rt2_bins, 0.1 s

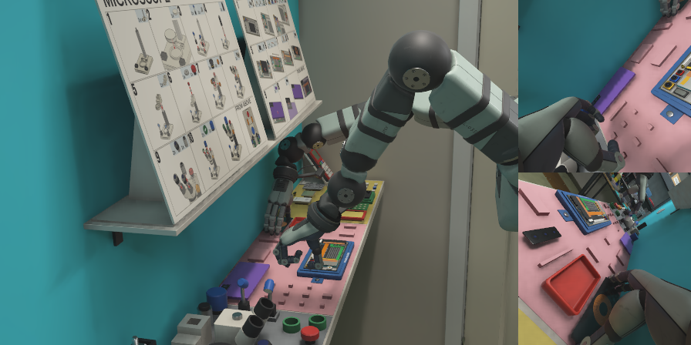R 633 -155 7, 8 2 -100, 1 100 2, 81, tips 12 -19 99, 17 96 101, 3 96 102, -11 95 99. L 496 202 62, 0 0 -100, -100 -1 0, 21, tips 13 -16 91, 14 -62 92, 5 -36 62, -9 -34 55. Base. Camera 210 1266 591, 31 -91 -28, -95 -31 -5

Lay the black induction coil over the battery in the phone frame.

0 128 128 128 128 128 128 0 128 128 128 128 128 128 128 128 128 128 129 127 128 128 128 128 128 128 188 128 128 128 128 128 128 128 128 128 128 128 128 128 128 128
